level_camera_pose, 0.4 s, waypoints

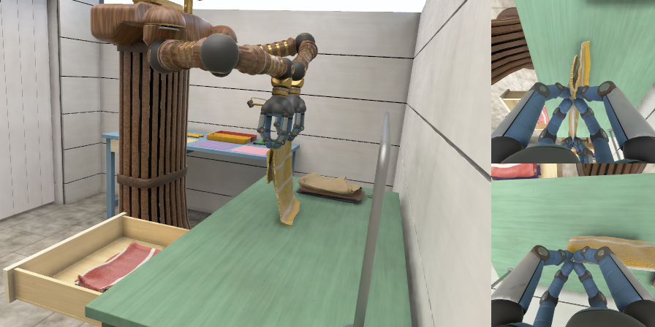R 120 241 1421, -6 99 -16, 90 12 42, 9, tips 0 -16 176, 15 -1 176, -1 13 175, -10 1 174. L 195 240 1630, -6 98 -16, 90 12 41, 13, tips 0 17 176, 16 -1 175, 0 -16 175, -15 1 174. Base. Camera 1343, 2 22 98, 100 -7 0
R530560605494599484590512542009t500500500i500500500m500500500r500500500 L549560658494598484590512541013t500500500i500500500m500500500r500500500 B500500500

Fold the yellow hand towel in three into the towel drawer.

R528550603494599484590512542000t500505497i492501495m501492496r505499497 L547550656494598484590512541000t500497499i493501497m500507496r505499497
